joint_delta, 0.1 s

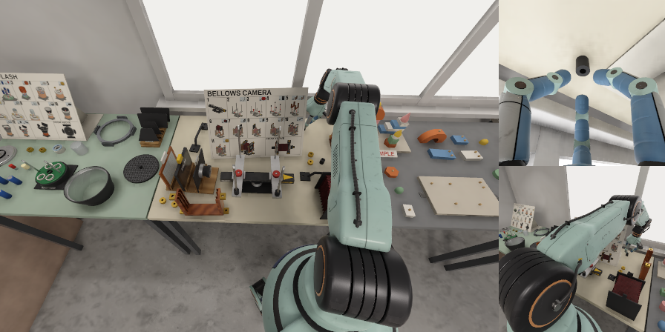R joints 39 71 45 17 55 -120, 575 -416 55, 20 7 -98, 29 95 13, 31, tips 0 -23 147, 21 12 146, -20 12 147. Torso joints 310. Base. Camera 33 177 771, 50 -26 -83, -46 -89 0

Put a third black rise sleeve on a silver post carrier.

R499513498502490498501t500500500i500500500m500500500 B500500500
